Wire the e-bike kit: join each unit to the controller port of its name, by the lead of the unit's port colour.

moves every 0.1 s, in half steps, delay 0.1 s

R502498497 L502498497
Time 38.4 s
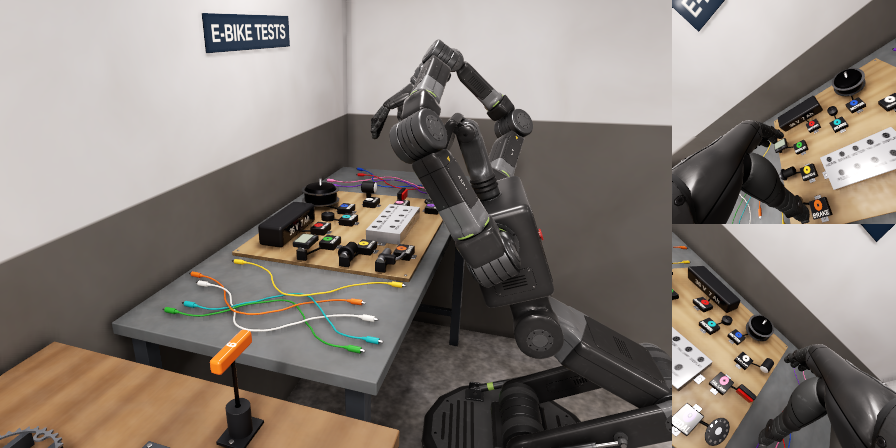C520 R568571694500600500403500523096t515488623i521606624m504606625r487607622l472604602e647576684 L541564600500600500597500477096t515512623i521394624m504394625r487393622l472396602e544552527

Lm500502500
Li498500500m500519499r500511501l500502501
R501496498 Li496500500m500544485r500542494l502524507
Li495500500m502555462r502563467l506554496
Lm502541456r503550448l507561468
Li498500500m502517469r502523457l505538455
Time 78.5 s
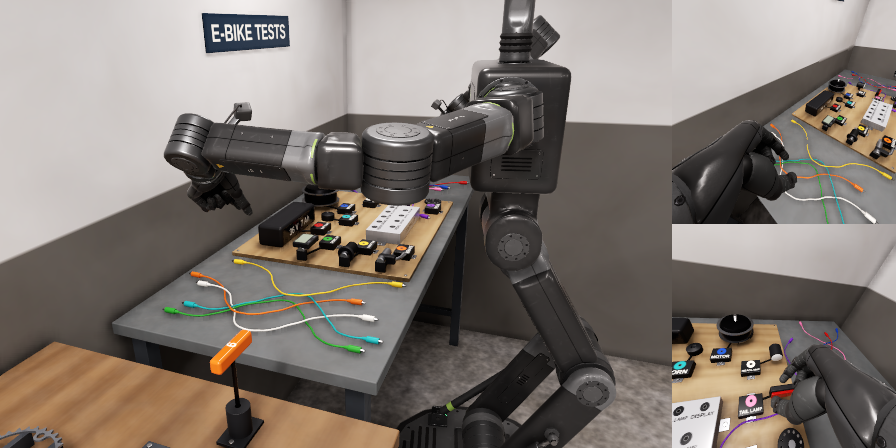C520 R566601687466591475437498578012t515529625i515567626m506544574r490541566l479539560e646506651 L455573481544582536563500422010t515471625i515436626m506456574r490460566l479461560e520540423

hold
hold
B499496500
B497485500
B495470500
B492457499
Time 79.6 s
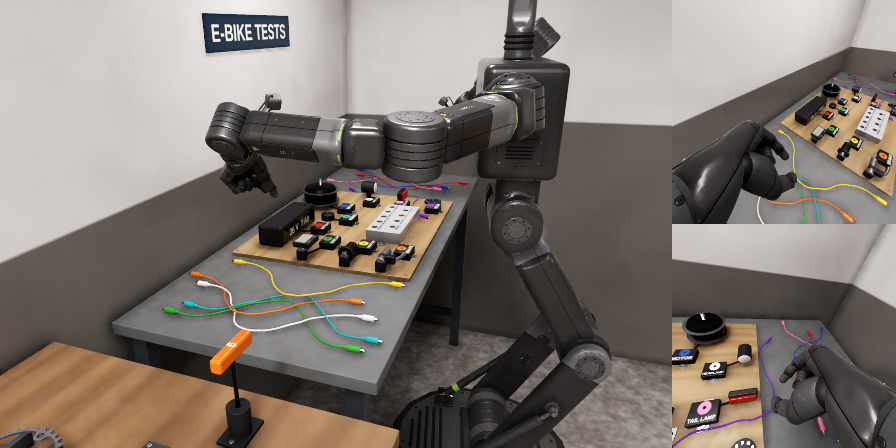C520 R577602715466590474437499578012t515529625i515567626m506544574r490541566l479539560e658506680 L466573510544582535562500422010t515471625i515436626m506456574r490460566l479461560e531540452

B497486500
hold
hold
hold
hold
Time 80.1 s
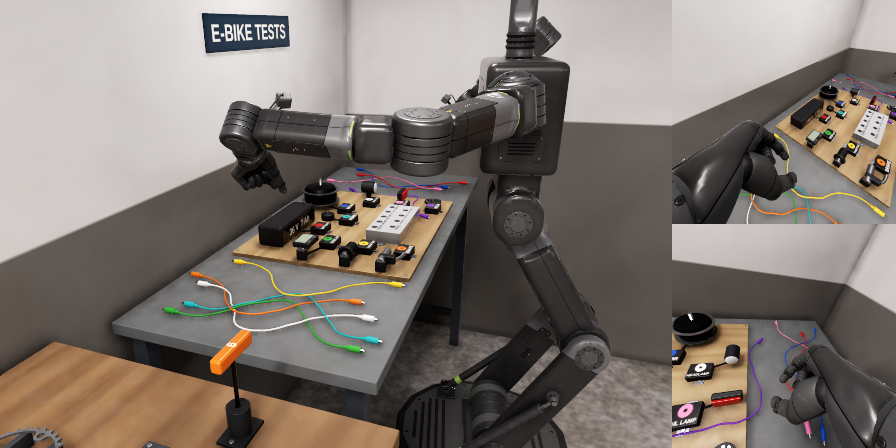C520 R579600718466591475438498578012t515529625i515567626m506544574r490541566l479539560e660506683 L467574512545582536563500422010t515471625i515436626m506456574r490460566l479461560e533540455

hold
hold
hold
hold
hold
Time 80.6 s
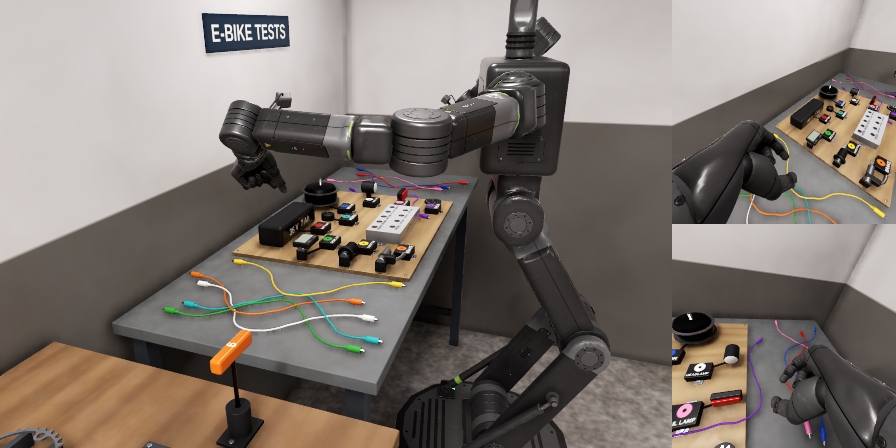C520 R579601719466590475438498578012t515529625i515567626m506544574r490541566l479539560e660506683 L467573514544582536562500422010t515471625i515436626m506456574r490460566l479461560e533540455

R484504502503490495500
R470512509508480491500
R453522515513466487500
R441526517517460485500
R431532518521452482500
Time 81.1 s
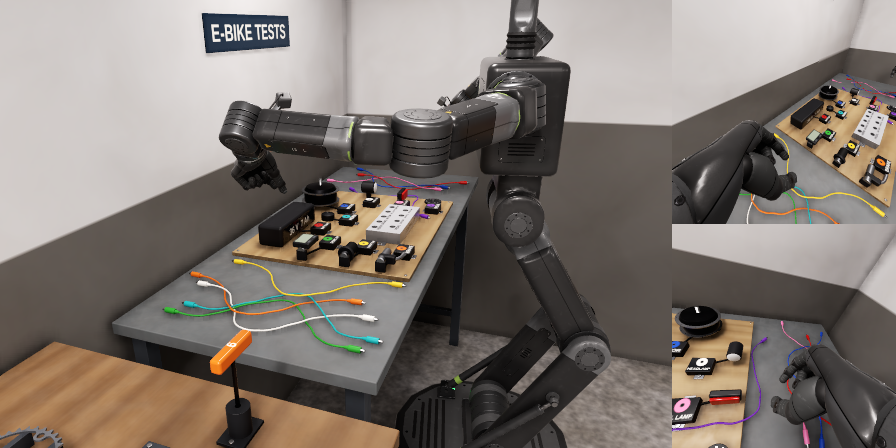C520 R574604721475594476426498567012t515529625i515567626m506544574r490541566l479539560e650506690 L467573514544582536562500422010t515471625i515436626m506456574r490460566l479461560e533540455

R427534517525448483500
R424536518529446485500
R426534519529446488500
R427534517530446491500
R427534517530444493500
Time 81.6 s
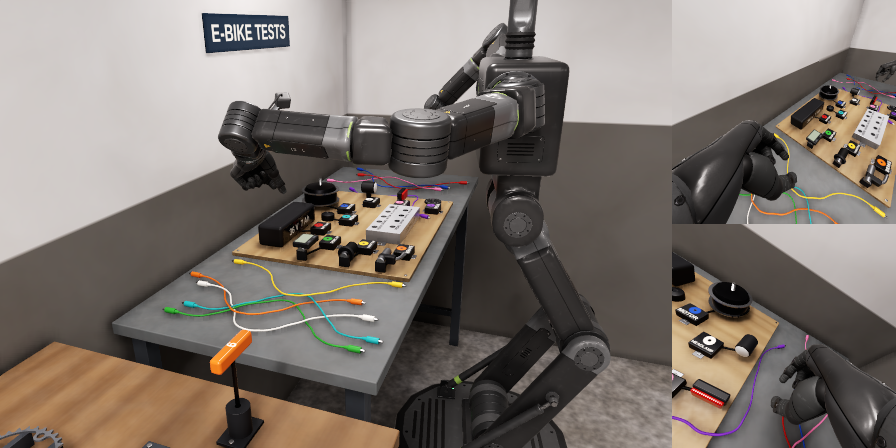C520 R557613726496599491404499529012t515529625i515567626m506544574r490541566l479539560e630513700 L467573514545582536562500422010t515471625i515436626m506456574r490460566l479461560e533540455

R425534516531444496500e459570523
R427534517532444499500e476588518
R427532517533446504500e491612513
R430532519532446506500
R432530520532446509500
